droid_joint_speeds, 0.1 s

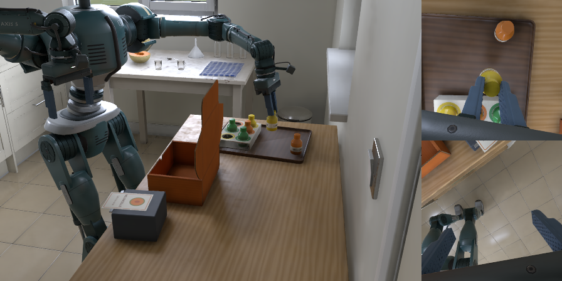R joints -3 115 15 120 117 -87 34, 336 -357 1139, 0 0 -100, 0 -100 0, 110. L joints 89 37 -94 71 82 -75 40, 616 252 987, 23 1 -97, 7 -100 1, 21. Torso joints 444. Base. Camera 1224 -1067 1536, -50 76 -42, 84 54 -1

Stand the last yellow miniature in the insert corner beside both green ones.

[0.00, 0.00, 0.00, 0.00, 0.00, 0.00, 0.00, 0.00, 0.13, 0.24, 0.04, 0.68, -0.04, -0.19, 0.43, 0.84, 0.000, 0.000, 0.000, 0.00]
